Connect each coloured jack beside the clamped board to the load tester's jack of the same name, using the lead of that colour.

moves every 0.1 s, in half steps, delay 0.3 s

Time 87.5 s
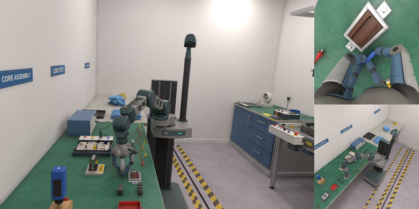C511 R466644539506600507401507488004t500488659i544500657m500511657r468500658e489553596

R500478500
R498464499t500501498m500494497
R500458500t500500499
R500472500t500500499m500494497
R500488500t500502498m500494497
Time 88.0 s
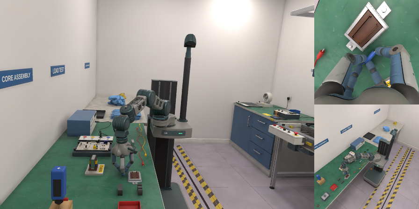C511 R466641539506600508401507488004t500488659i544500657m500510657r468500658e490552596

Rt500505497m500494497
Rt500507496
hold
R501486498
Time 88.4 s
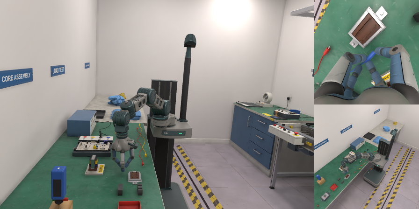C511 R466636539506600508401507488004t500486658i544500657m500509656r468500658e490550597

R501460496497500501500
R501428492492500504500
R499400487483500505500
R495384483476500508500
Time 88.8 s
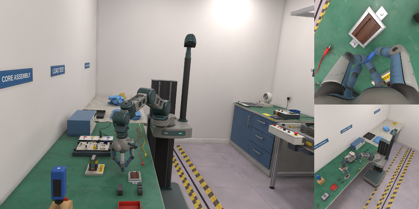C511 R466634539506599508401507488003t500487657i544500657m500509657r468500658e490549597

R492378482468500512500
R487378484461500513500
R476378489459500513500
R458384504461500513500
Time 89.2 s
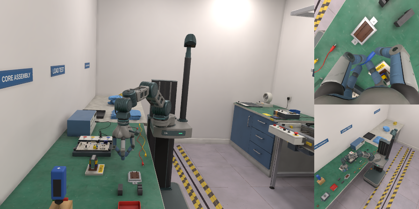C511 R465613535501600494401500488003t500487657i544500657m500509657r468500658e494535606

R439396520468500512500
R427420543475498510500
R416452567485496507500
R415482586495494507500
